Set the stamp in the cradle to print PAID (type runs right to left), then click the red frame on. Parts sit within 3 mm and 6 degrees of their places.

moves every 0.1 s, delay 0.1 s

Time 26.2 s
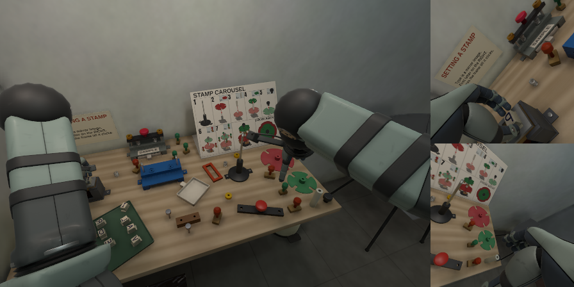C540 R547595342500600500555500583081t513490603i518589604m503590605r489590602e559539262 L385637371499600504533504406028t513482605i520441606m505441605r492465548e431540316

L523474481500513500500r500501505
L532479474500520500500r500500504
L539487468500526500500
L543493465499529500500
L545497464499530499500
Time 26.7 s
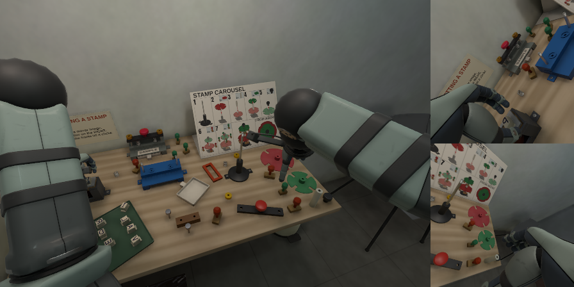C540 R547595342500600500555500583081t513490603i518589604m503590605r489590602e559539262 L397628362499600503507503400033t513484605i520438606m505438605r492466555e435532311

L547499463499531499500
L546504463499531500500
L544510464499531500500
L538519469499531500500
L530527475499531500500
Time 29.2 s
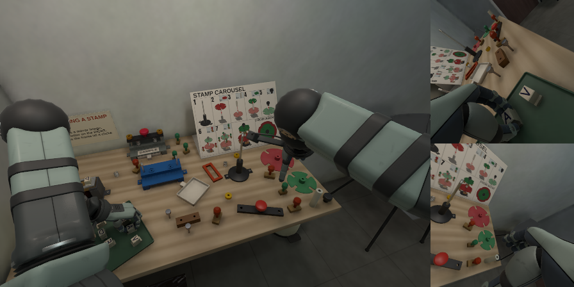C540 R547595342500600500555500583081t513490603i518589604m503590605r489590602e559539262 L430659336499600500416500445019t513478605i520446606m505445606r492466555e425550319

L500498499t504466483i497517493m499516492
L500492499t504468485m499514493r500500497
L501484498t504468485i497518493m499516493
L501474498500499500500t504470486r500500498
L500464499499496499500t504473488i498517494m501514494r500500498
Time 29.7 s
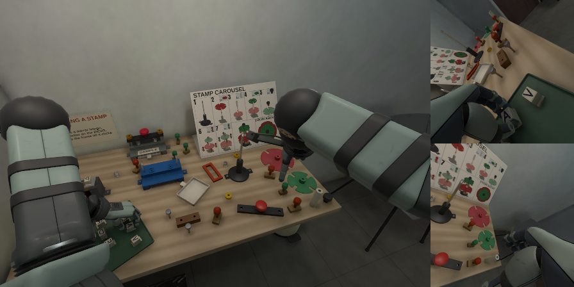C540 R547595342500600500555500583081t513490603i518589604m503590605r489590602e559539262 L430655336499600500416499445015t512474604i520447605m503447604r492466552e428545318

L496456502499491498500t503476490i498514495m502511495r500500498
L491453505500485498500t502480493i498512496m502509496r500500498
L484457509500479497500t502484495i498510497m501507497r500500498
L476463514499476496500t501492498i499506498m500504498r500499498
L467474520500475496500t501494499i499505499m500503499r500499498
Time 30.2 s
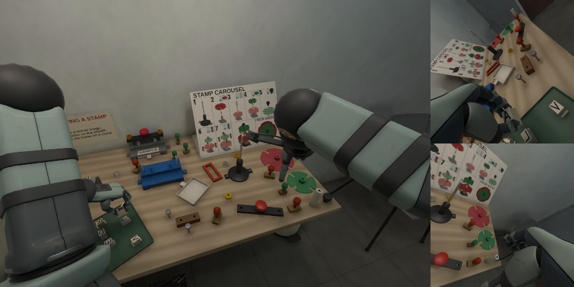C540 R547595342500600500555500583081t513490603i518589604m503590605r489590602e558539262 L425633339503600499433502426016t512475604i520447605m505446605r492466549e433531310

L460483525500474496500e489501495
L455492527501473496500t502492498r500499499e487510503
L454497528501474497500t502490497i499505498
L453499529502474497500t502489497i499506498m500504499
L454499529502474497500t502487496i499507497m500506498e484515503
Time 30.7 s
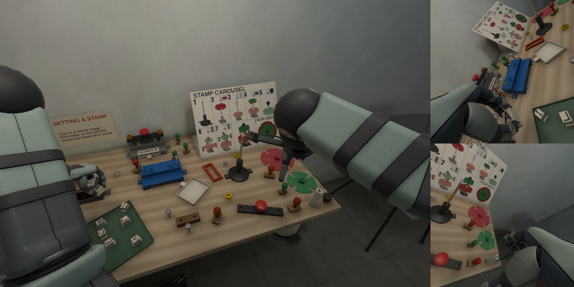C540 R547595342500600500555500583081t513490603i518589604m503590605r489590602e559539262 L403627353510599503473506404017t513476604i520447605m505446605r492464547e426534309

L455501526502473497500t502482494i498510497m500508497e489518508
L458503524503474497500t503480493i498511496m499509496
L464506521503475498500t503479492i498512496m499510496
L472509517503477498500
L483512509502483499500t503481493i497514495m500507497
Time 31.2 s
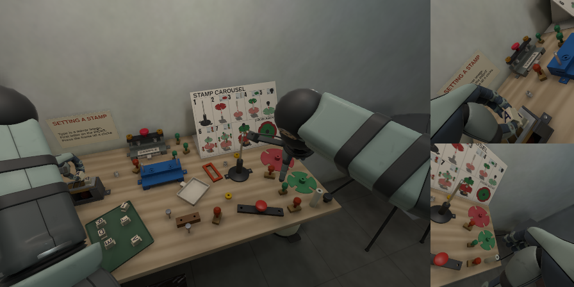C540 R547595342500600500555500583081t513490603i518589604m503590605r489590602e559539262 L382629367513598513519510402012t512474603i521446605m504450604r492464547e421541311

L492512503502490500500t504485495i497512496m501502499
L498508500501495500500t503491498i497509498m501499501r500499499
Lt503493498i498508498m501498501
Lt502495499i498508498m500498501
Lt502497500i498507498m500497501r500501501
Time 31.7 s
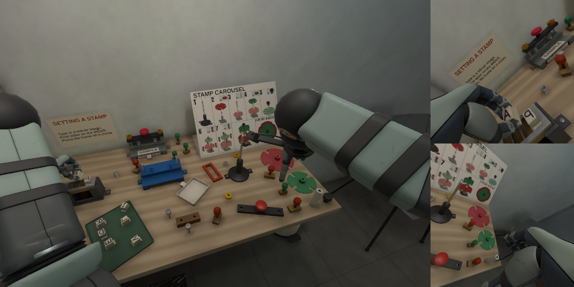C540 R547595342500600500555500583081t513490603i518589604m503590605r489590602e559539262 L379633369512598516533512406013t513474604i521445606m505450604r492463547e420543312

L500499498t502499500i498506498r500501502
L500500497502495500500m501497501r500501503
L500501495503489499500
L501501495504485498500i499507498r500501502
L502502495504486498500t501493498i499508498m500499500
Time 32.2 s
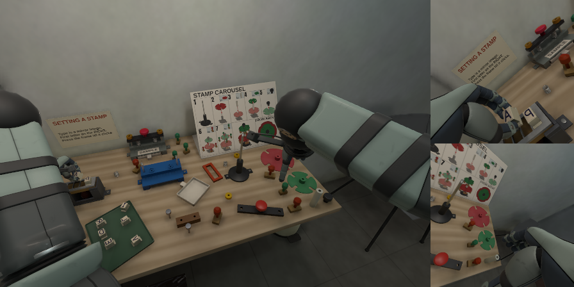C540 R547595342500600500555500583081t513490603i518589604m503590605r489590602e559539262 L378634369511597520542514410016t513476604i520446606m505448605r492464549e422542312

L501504496503491499500t501491498m500501500r500500499
L500506498i498509498
L500509499t502491498i498509497r500499498
L501510500t502492498r500499498
L502510499t502494499i498507498m500499500
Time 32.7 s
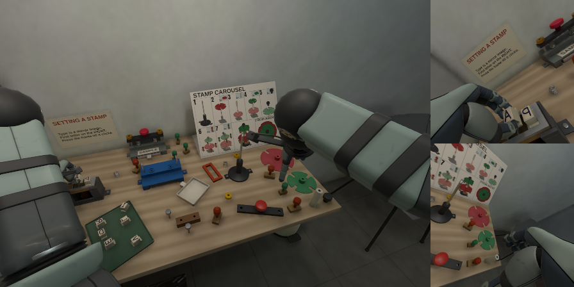C540 R547595342500600500555500583081t513490603i518589604m503590605r489590602e559539262 L379637368510596525552516416014t513475604i520447606m505449605r492464548e421543312

L501507498t502495499i499506498r499500500
L500503496t502496499m500498501r500501501
L499501495i499505499r500501502
L500501497496500503500r500501502
L501502499491500506500i498506498
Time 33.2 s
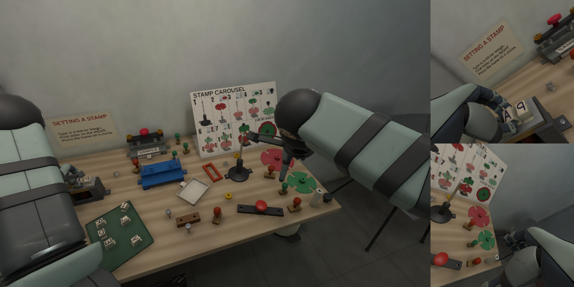C540 R547595342500600500555500583081t513490603i518589604m503590605r489590602e559539262 L379640368510597524551516416016t513475604i521445606m505448605r491465549e421544313

L503502501489500508500i498508498m500500499r500500501
L503502501489500508500
L502501500493500505500t501494499i498511497m500502499
L501501499t501490497i498513496m500504499r500499499
Lt502488497i498513496r500499498
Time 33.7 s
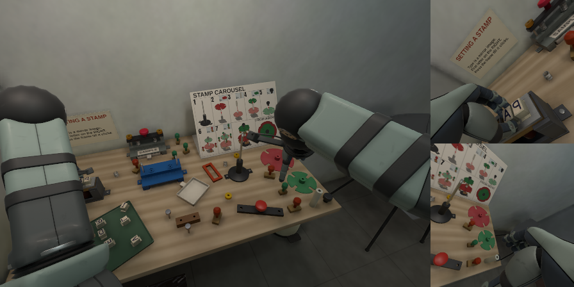C540 R547595342500600500556500583081t513490603i518589604m503590605r489590602e559539262 L379642369499600509550509414015t513474604i520445606m505448605r491465550e428543317

Lt502489497i498511497
Lt502491498i498510497m500501500r500500498
Lt501493498i499509497
Lt501496499i499507498m501500500
L500499498t500499500i500502500m500501500r500500501
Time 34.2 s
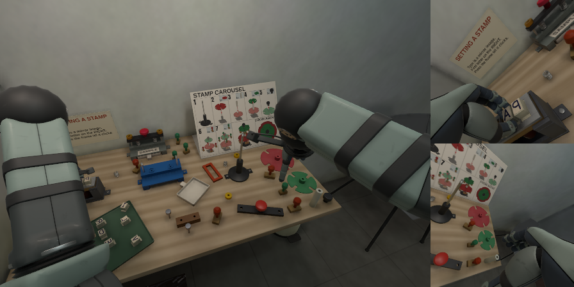C540 R547595342500600500555500583081t513490603i518589604m503590605r489590602e559539262 L379642369499600509550509414014t513474604i521445606m505448605r491464547e428543317

Lt500501500i499500500m500500499
Li499500500
Lt500501500i499499500m500499500
Lt500501500m500499500
L501498498t500503500i500497499m500496500
L501492499t500508500i500493499m500491500r500501502
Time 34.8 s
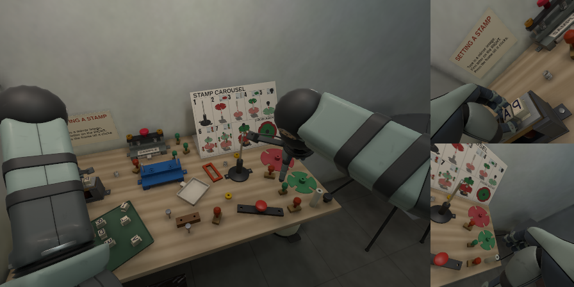C540 R547595342500600500555500583081t513490603i518589604m503590605r489590602e559539262 L379642369499600509550509414017t513475604i520443607m505447605r491464548e428543317

L501485499t500510500i500493498m500489500r500501504
L505476498500501500500t500506500i500496499m500493500r500502505
L511471495500504500500i500501500m500498500r500501504
L522473492499509500500r500501503
L532478488498514500500r500500502
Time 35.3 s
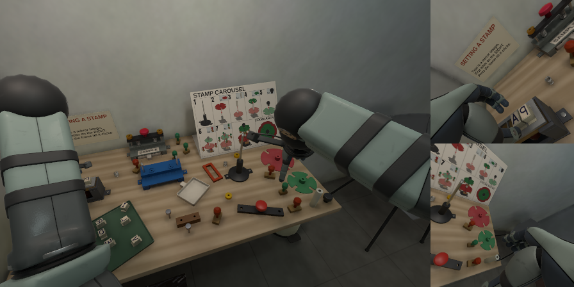C540 R547595342500600500556500583081t513490603i518589604m503590605r489590602e559539262 L382632368499600509547508412034t513484604i520437605m505437605r491466553e433535314

L542486485498517500500
L548493484498519500500
L551502483498520500500
L549509483497520500500
L540519486497519500500
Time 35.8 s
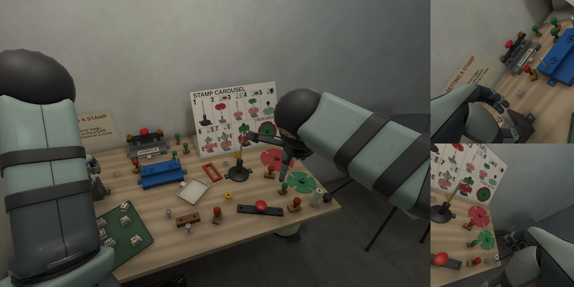C540 R547595342500600500555500583081t513490603i518589604m503590605r489590602e559539262 L405629360501600505516505401033t513484604i520438605m505438605r491466555e442528311

L530528489498520500500
L518533493498519501500
L508532496498518501500
L503526498499514501500
R501499498 L502519498499510500500
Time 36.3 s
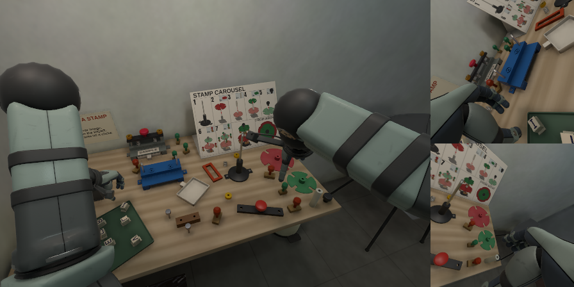C540 R547595342500600500555500583081t513490603i518589604m503590605r489590602e559539262 L417644357500600500483500402033t513484604i520438605m505438605r491466555e435538316

L501509498
hold
L500499499
hold
L500500499
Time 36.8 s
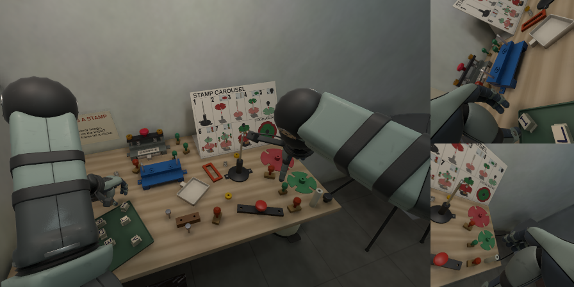C540 R547595342500600500556500583081t513490603i518589604m503590605r489590602e559539262 L417648357500600500477500403033t513484604i520438605m505438605r491466555e433540318

L501506498501499500500
L502513498501497500500
L502519498500496500500
L502521498500496500500t500499500i500502500
L501518498t500496500i500505500m500504500
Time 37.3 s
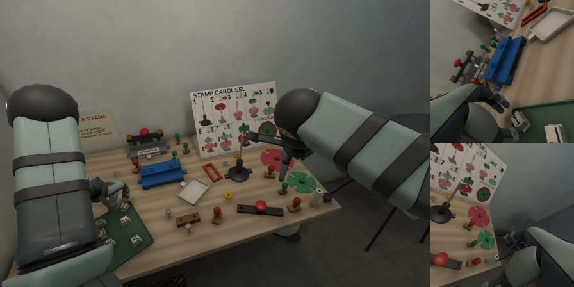C540 R547595342500600500555500583081t513490603i518589604m503590605r489590602e559539262 L418655356500600500482500402033t513484604i520439605m505438605r491466555e431545320

L500512498t500492500i500505500m500508500
L501506499t500496500i500505500m500506500
Lt500497500i500505500m500504500
Lt500497500m500503500
hold
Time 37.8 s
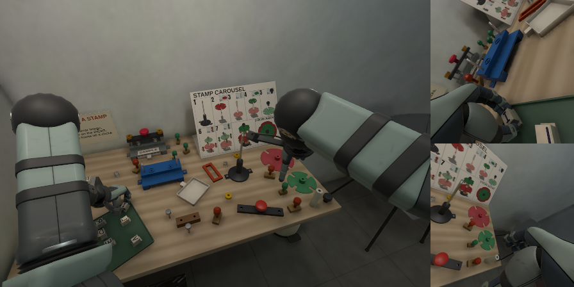C540 R547595342500600500555500583081t513490603i518589604m503590605r489590602e559539262 L418659356500600500482500402020t513478604i520446606m505445605r491466555e429548320

Lt500494499i499504499
L500498498t502478492i498512496m500509496r500500498
L500493498t504465483i497519492m499516492
L500485499t505465482i497519491m499517491r500500498
L500475499t504467484i497520492r500500498
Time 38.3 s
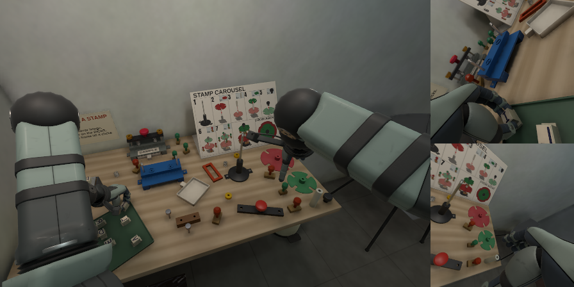C540 R547595342500600500555500583081t513490603i518589604m503590605r489590602e559539262 L418656356500600500482500402015t513475604i519447605m504447604r491466553e431546320

L500466499500498499500t504469485m501516493r500500498
L496458499501495498500t503471486i500519493m502514494r500500498
L492454500502493497500t502473488i501517494m501512495r500500498
L484457502502491497500t500478491i501514495m500510496r500500498
L475463505502490497500t500482494i499511497m499508497r500499498
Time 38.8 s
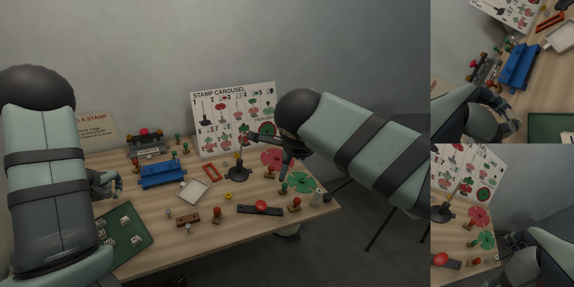C540 R547595342500600500555500583081t513490603i518589604m503590605r489590602e558539262 L414636357503600502491503400015t513475604i520447605m505447605r491466550e437532313

L465472508502489496500t499486496i499509498m500506498r500499498
L458481510503489496500t500489497i498507498m500505498r500499498
L452490511503489496500t500492498i499505498m500503498r500499498e479514502
L450496512503489497500t501494499i499503499m500502499e476520505
L451501511503489497500t502492498m499503499r500499500e473522503
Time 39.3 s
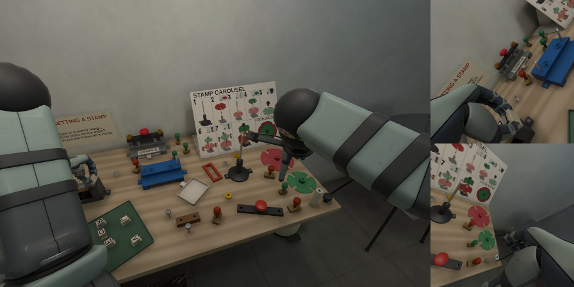C540 R547595342500600500555500583081t513490603i518589604m503590605r489590602e559539262 L392627363509599508511507401017t512477604i520448605m506446605r491464547e428535310

L455503510504488497500t502487496i499506498m499505498e476524505
L462506508504489497500t503480494i498510497m499509497e480524505
L470508506503490498500t503479493i498511496m500510496
L482511503503492499500t503477491i498513495m500511495r500500499
L492511501502495499500t503478492
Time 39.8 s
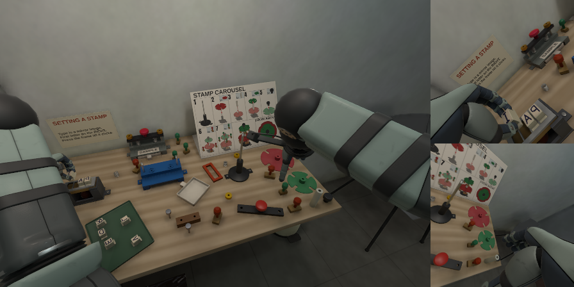C540 R547595342500600500555500583081t513490603i518589604m503590605r489590602e559539262 L375631368512598515530511405016t512476604i520448605m505447605r491464548e418544311

L498508499t503479492i499512496m499510496
Lt503479493i498511496m499509496
L501499498501500501500t502481494i498510497m499508497
Lt502483494i498509497
Lt502484495m500507497
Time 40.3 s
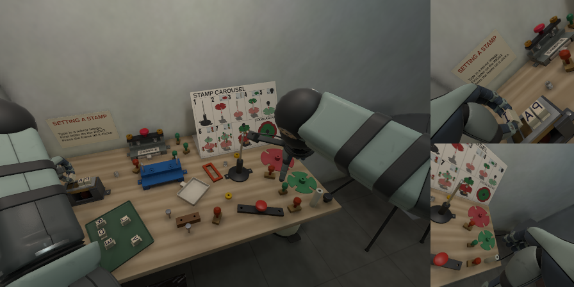C540 R547595342500600500555500583081t513490603i518589604m503590605r489590602e559539262 L374633368512598517531512406016t513476604i520447606m505447605r491464547e417546311

L500500499t502487496i499508498m500506498
L500504499501498500500
L501508498501497500500
L502510498i499508497
L502510499
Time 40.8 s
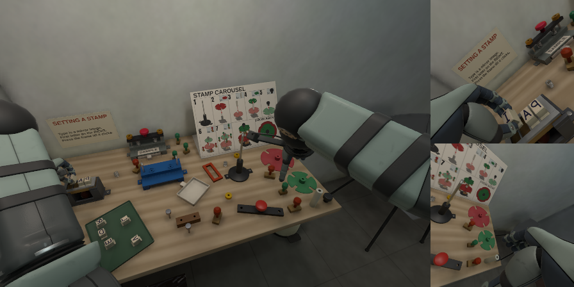C540 R547595342500600500555500583081t513490603i518589604m503590605r489590602e559539262 L374636368511598518534513407017t513476604i520447606m505447605r491464547e417547312

L501509499t502485496i499509497m500507497
L500507499t502483495i498510497m500508497
L500504497t502480493i498511496m500509496
L500501495500500501500
L501501496496500503500t502481494
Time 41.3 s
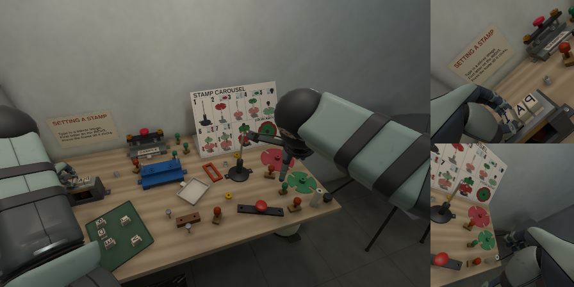C540 R547595342500600500555500583081t513490603i518589604m503590605r489590602e559539262 L374640367511598518534513407016t513476604i520448605m506447605r491464547e416549312

L502501500492500506500i499510497m499508497
L503502501489500508500
L503502501489500507500
L502502501493500504500t502484495i498510497
L500501500498500502500t502486496i498509497m499507497
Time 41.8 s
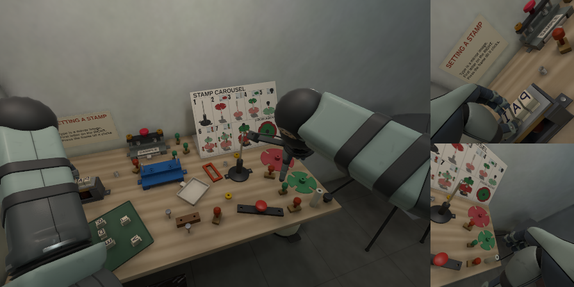C540 R547595342500600500556500583081t513490603i518589604m503590605r489590602e559539262 L374641368500600502533502406016t513476604i521447606m505447605r491464547e423548316

L500500499t502487496i498508497
Lm500506498
Lt501487497i499507498m500505498
Lt502483495i499509497m500507497
Lt502485496i499508498
L500499499t501495499i499503499m500502499
Lt500501500i499500500m500499500
Li500499500
Lt500501500i500499500m500499500
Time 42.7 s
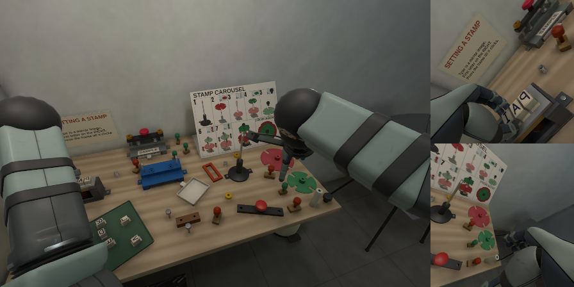C540 R547595342500600500555500583081t513490603i518589604m503590605r489590602e559539262 L374642369500600503533502406020t513478605i520446606m505446605r491464547e423548317

Li500499500m500499500
L500498498t500503500i500497500m500497500
L501492498t500506500i500493500m500493500r500501502
L501485498r500501504
L504478496t500503500r500501504
L508474491500499500500r500501505
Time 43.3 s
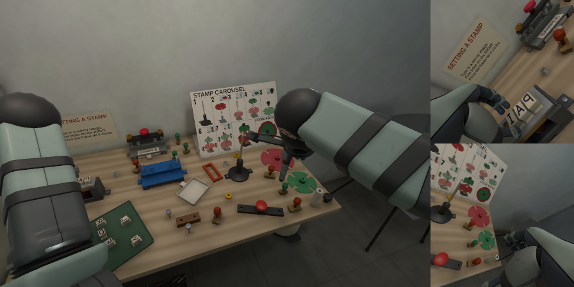C540 R547595342500600500555500583081t513490603i518589604m503590605r489590602e559539262 L375637368500600503533503406032t513484605i520439606m505439605r491465550e425544316

L515474483500497500500t500499500r500501504
L522478474500495500500t500498500i500501500m500501500r500501504
L529484466499494500500
L533490462499494500500
L536495459499494500500
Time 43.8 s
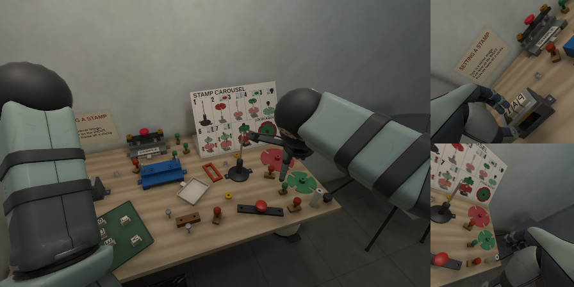C540 R547595342500600500555500583081t513490603i518589604m503590605r489590602e559539262 L387627355499600502541502409030t513482605i520440606m505439605r491466555e439531313

L536500458499493499500
L534506460499493499500
L532512462499493499500
L527521468499493500500
L520528476499494500500
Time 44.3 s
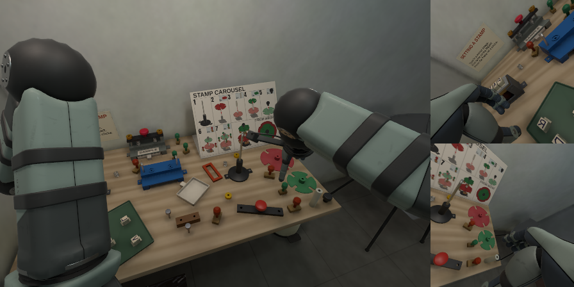C540 R547595342500600500555500583081t513490603i518589604m503590605r489590602e558539262 L404632336500600501552501415030t513482605i520440606m505439605r491466555e449527311

L512531485499494499500
L506531492499494499500
L502526496500495500500
L501518497500497500500
L501508498
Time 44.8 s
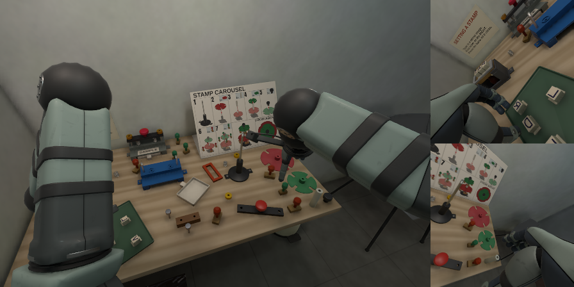C540 R547595342500600500555500583081t513490603i518589604m503590605r489590602e559539262 L407647331500600500559500420030t513482605i520440606m505439605r491466555e447537319

hold
L500499499
hold
hold
hold
L501506498500499501500
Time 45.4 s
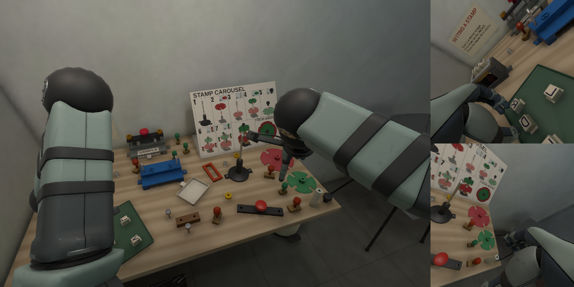C540 R547595342500600500555500583081t513490603i518589604m503590605r489590602e558539262 L407647332501600500560499420030t513482605i520440606m505439605r491466555e447538320

L503514497
L503521497500499500500
L502523498500499500500t499498500i500503500m500501500
L501519499t499495500i500506500m500504500
L501513498i500506500m500504500
